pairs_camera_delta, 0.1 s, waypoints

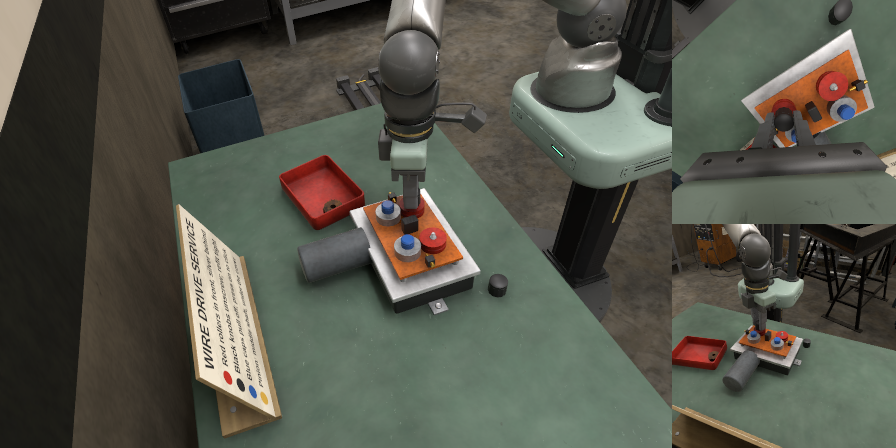R 119 -48 788, 12 69 71, -16 72 -67, 26. Camera 648, -12 -69 -71

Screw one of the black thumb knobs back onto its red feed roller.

position x=-1 y=+0 z=+0 rotation rx=+6.4 ry=+37.9 rz=+39.0 grip=-26
